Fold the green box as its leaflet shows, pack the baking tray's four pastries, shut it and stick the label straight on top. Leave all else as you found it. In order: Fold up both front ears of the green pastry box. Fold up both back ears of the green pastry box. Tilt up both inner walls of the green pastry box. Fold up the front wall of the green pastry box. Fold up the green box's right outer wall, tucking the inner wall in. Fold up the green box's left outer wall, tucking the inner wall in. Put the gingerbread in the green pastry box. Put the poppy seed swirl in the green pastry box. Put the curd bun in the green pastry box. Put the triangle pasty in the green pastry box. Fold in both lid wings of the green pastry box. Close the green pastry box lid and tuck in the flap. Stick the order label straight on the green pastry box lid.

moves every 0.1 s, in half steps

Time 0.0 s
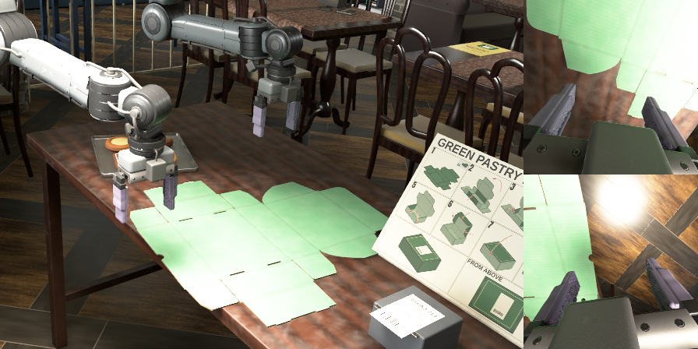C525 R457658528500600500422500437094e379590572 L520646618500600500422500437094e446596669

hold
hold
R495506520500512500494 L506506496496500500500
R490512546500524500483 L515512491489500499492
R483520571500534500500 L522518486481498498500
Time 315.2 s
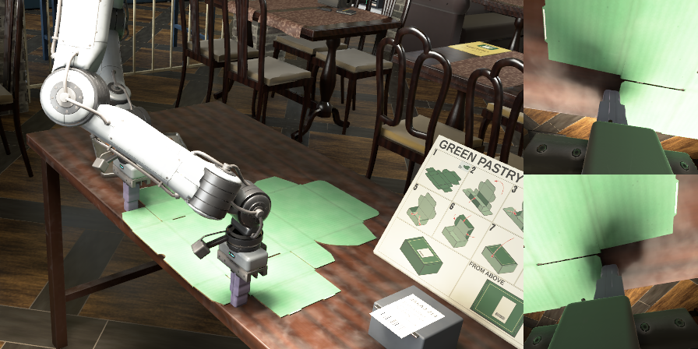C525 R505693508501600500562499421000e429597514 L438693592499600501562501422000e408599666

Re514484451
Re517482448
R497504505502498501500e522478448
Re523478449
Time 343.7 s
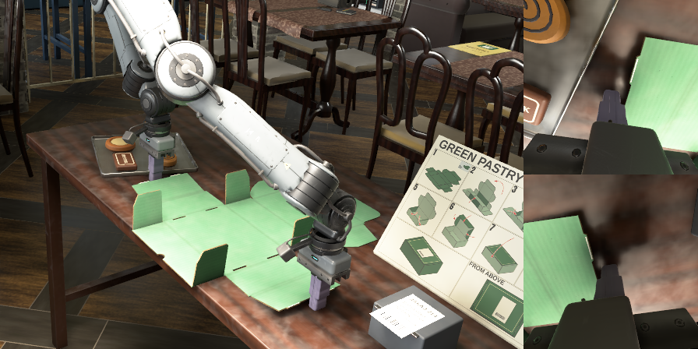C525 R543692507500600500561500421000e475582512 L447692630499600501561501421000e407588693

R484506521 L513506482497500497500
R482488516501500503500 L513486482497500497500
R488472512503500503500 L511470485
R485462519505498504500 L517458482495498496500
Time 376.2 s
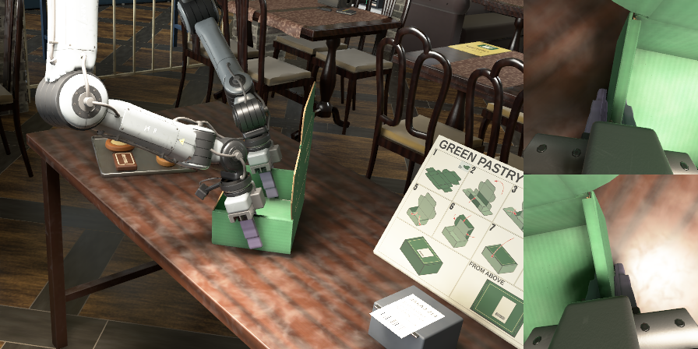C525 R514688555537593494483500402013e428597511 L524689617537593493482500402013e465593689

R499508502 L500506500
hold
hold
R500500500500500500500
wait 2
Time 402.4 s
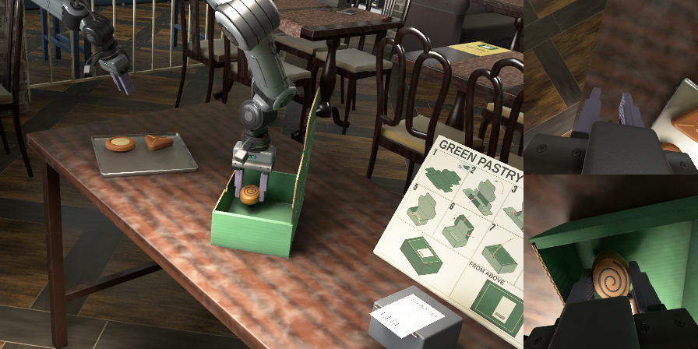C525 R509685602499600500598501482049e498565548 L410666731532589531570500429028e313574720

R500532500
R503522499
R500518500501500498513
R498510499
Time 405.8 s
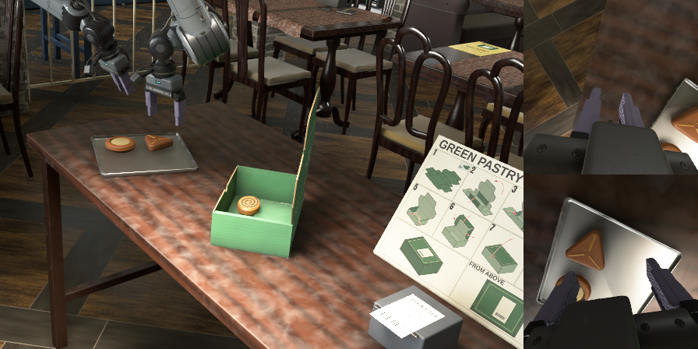C525 R445668681507599508581499441094e474589607 L410666731532589531570500429028e313574720

R454534556503508499500
R468526540503506499500
R484514521
hold
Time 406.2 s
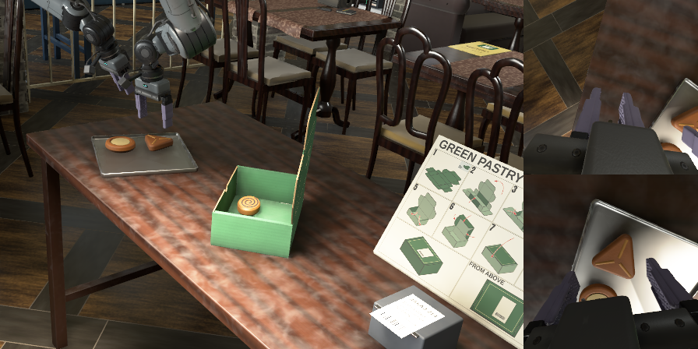C525 R438674691508599509578499437094e467589616 L410666731532589531570500429028e313574720

hold
hold
R500516500502502501500
R500534500500504500500
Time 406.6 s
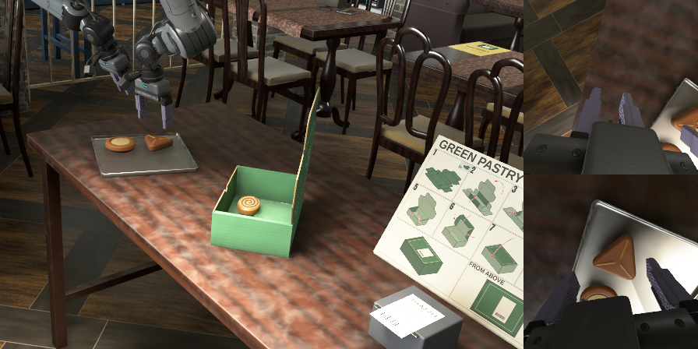C525 R438675691508599509578500437094e468589616 L410666731532589531570500429028e313574720

R499544497500504500500
R498548499
R501548498500502500500
R502540501500502500486
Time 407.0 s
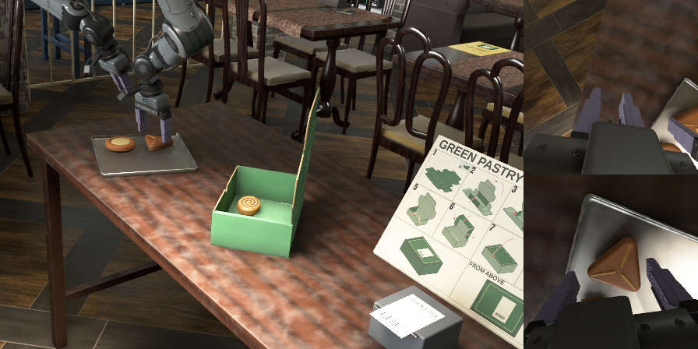C525 R438686690508599509576500435094e465589618 L410666731532589531570500429028e313574720

R500530500
R500520500
R501512498
hold
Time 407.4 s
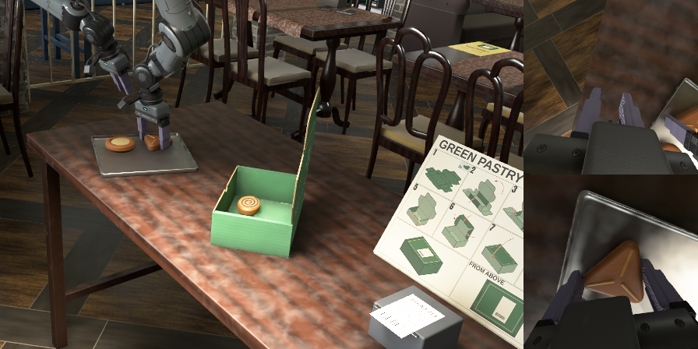C525 R438691690508599509576500435080e464589619 L410666731532589531570500429028e313574720

hold
R500498500500500500496
R500500500e505496504
hold
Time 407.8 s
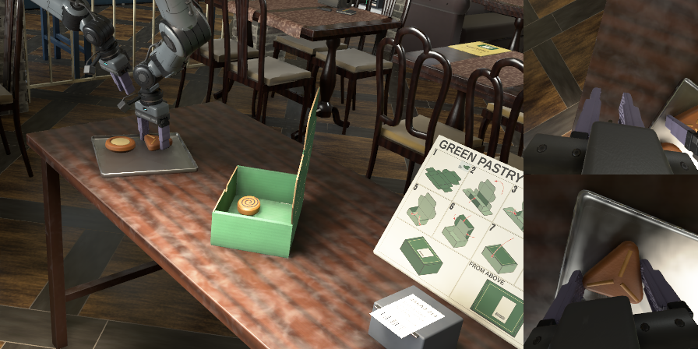C525 R438691690508599509576500435077e464589619 L410666731532589531570500429028e313574720

hold
R498500499
R498500499500500500494
hold
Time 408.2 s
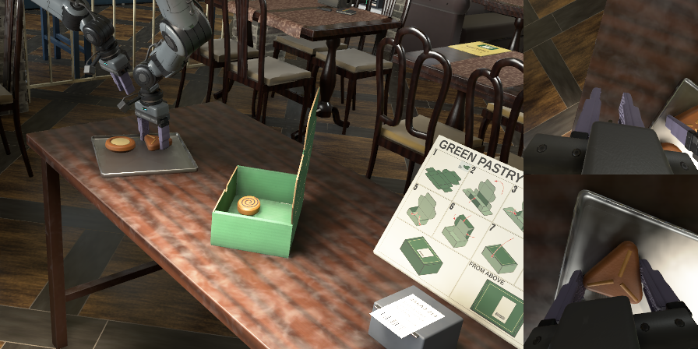C525 R438691690508599509576500435074e464589619 L410666731532589531570500429028e313574720

hold
hold
hold
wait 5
R503500499
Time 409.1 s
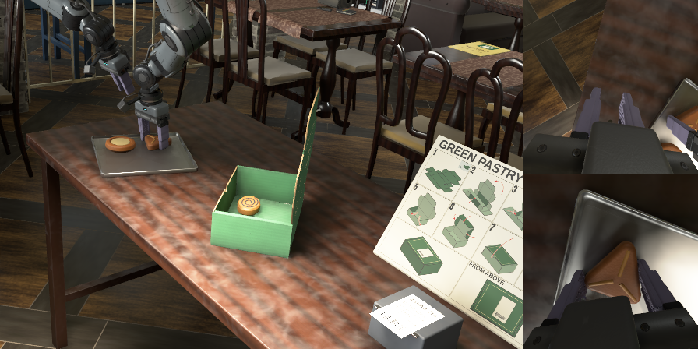C525 R438691690508599509576500435071e464589619 L410666731532589531570500429028e313574720

hold
R500500500
hold
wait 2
R500478500
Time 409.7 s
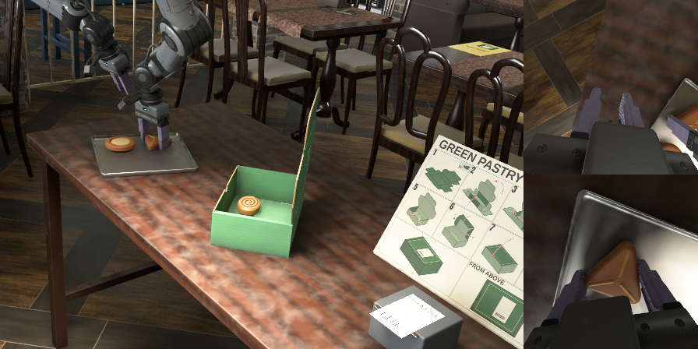C525 R438691690508599509576500435071e464589619 L410666731532589531570500429028e313574720

R503452497500500500503
R519440482500504500500
R536436464500510500500
R553440447500516500500e538508436
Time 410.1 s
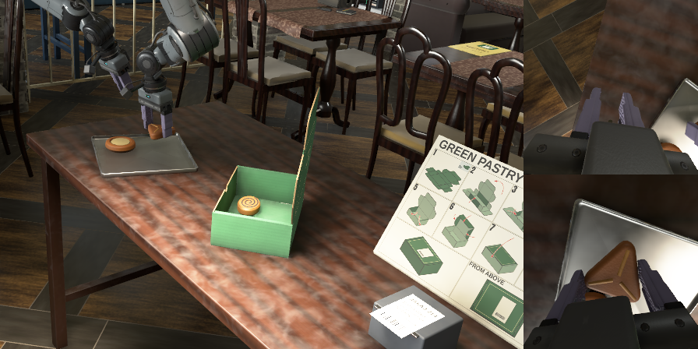C525 R442678686508599509574500432074e470590611 L410666731532589531570500429028e313574720

R561446438500518500500e534506430
R568454434498520499500e527506427
R568464428498522499500e522504429
R571476427500524500500e524500428
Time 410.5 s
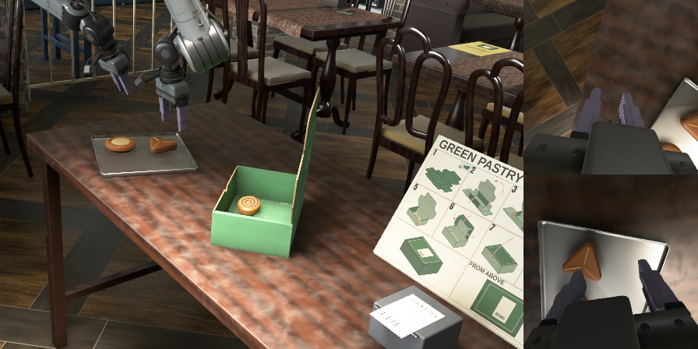C525 R456668672509599508562500422074e477591595 L410666731532589531570500429028e313574720

R574484424500526500500e527492427
R575492422498526499500
R574500424498526499500
R573502423500528500500
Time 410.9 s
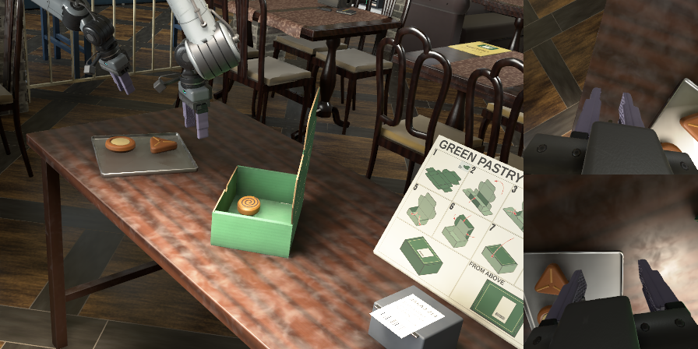C525 R472666655511599506546500411074e483589577 L410666731532589531570500429028e313574720

R574500424500528500500
R574500426500526500500
R574500426500526500500e526462435
R573500423500526500500e527458437
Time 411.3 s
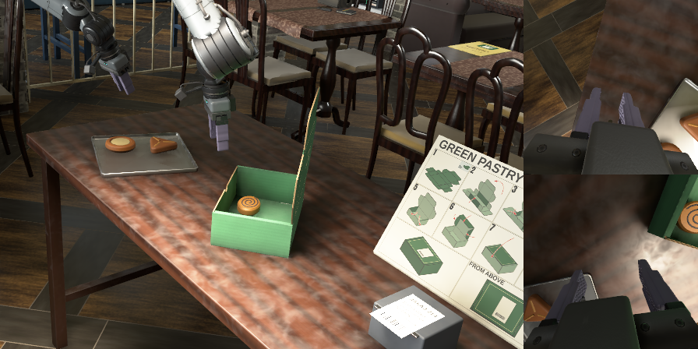C525 R489666638512599503526500403074e488582561 L410666731532589531570500429028e313574720

R574500424500526500500
R574502426500526500500
R574500426500526500500
R574500426500524500500
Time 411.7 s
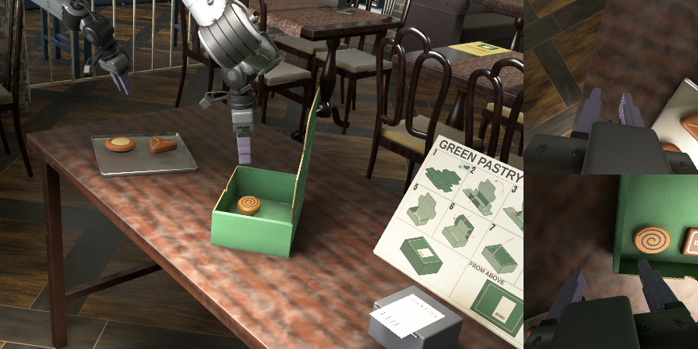C525 R505666621512599501506500400074e492572548 L410666731532589531570500429028e313574720

R573500423500524500500
R573500423500524500500
R570500429500522500500
R557500443500516500500
